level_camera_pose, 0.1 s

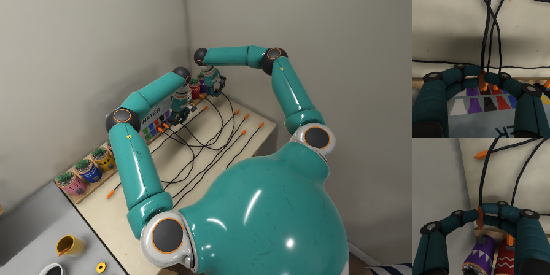R 57 686 797, 35 93 14, -66 35 -67, 5, tips 0 -13 130, 12 8 131, -12 10 131. L -139 687 591, -16 98 -13, -56 -19 -81, 5, tips 0 13 130, 12 -8 132, -12 -10 131. Base. Camera 786, -1 81 59, 100 2 0
R514671449535593514434535433005t500500500i500500500m500500500 L465672398484598487444481419005t500500500i500500500m500500500 B500500500

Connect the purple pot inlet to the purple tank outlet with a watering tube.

R514675455530593519435535432000t500516488i500487491m500486492 L465676398484598487443481420000t500483488i500514491m500515491
